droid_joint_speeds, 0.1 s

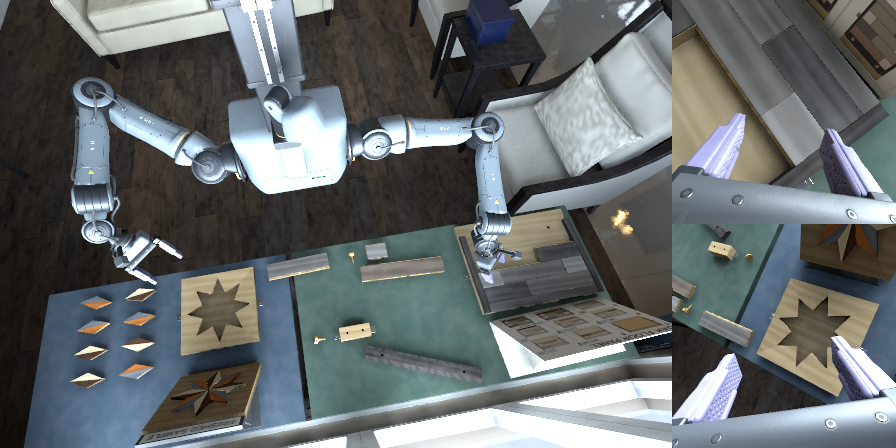R joints 48 134 -50 131 -40 44 -89, 293 -436 342, 35 45 -82, 56 -80 -20, 94. L joints 23 89 -42 101 -55 -31 -40, 421 630 92, 31 39 -87, 71 -70 -7, 79. Torso joints 433. Base. Camera 692 48 1331, -41 4 -91, 17 98 -4

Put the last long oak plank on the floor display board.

[0.00, 0.00, 0.00, 0.00, 0.00, 0.00, 0.00, 0.00, 0.12, -0.26, 0.11, 0.27, -0.24, 0.04, -0.21, 0.16, 0.000, 0.000, 0.000, 0.00]
